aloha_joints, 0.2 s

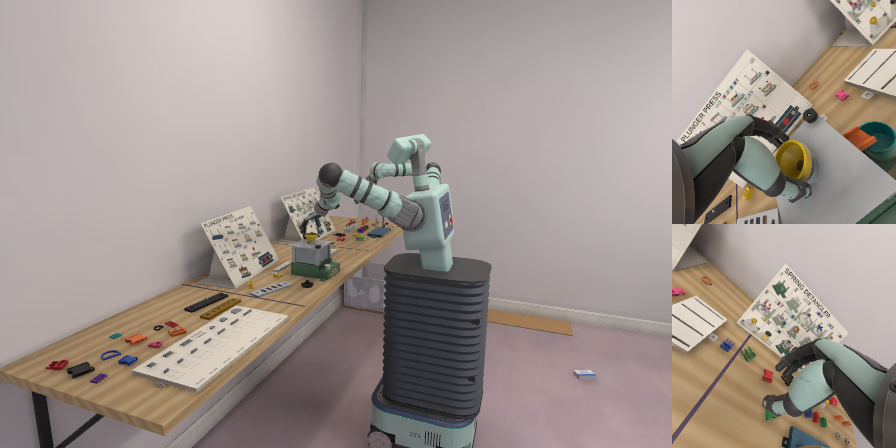R joints 38 109 -15 121 104 -77 76, 469 -384 251, 0 1 -100, 98 -20 0, 34, tips 12 16 104, 21 63 106, 6 63 105. L joints 125 56 -110 115 87 -68 113, 533 98 181, 0 0 -100, -100 1 0, 58, tips 12 -4 105, 20 -74 105, 6 -75 106. Torso joints 191. Base. Camera -332 1917 687, 37 -90 -22, -92 -38 1
[2.186, 0.971, -1.929, 2.001, 1.514, -1.178, 1.968, 0.72, 0.012, -0.004, 0.105, 0.020, -0.074, 0.105, 0.006, -0.075, 0.106, 0.658, 1.897, -0.270, 2.119, 1.817, -1.346, 1.322, 0.42, 0.012, 0.016, 0.104, 0.021, 0.063, 0.106, 0.006, 0.063, 0.105, 0.191, 0.000, 0.000, 0.000]

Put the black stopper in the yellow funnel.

[2.186, 0.972, -1.929, 2.001, 1.514, -1.178, 1.968, 0.79, 0.012, -0.001, 0.105, 0.020, -0.077, 0.105, 0.006, -0.078, 0.106, 0.658, 1.897, -0.270, 2.119, 1.817, -1.346, 1.322, 0.42, 0.013, 0.016, 0.104, 0.020, 0.063, 0.106, 0.006, 0.063, 0.105, 0.191, 0.000, 0.000, 0.000]
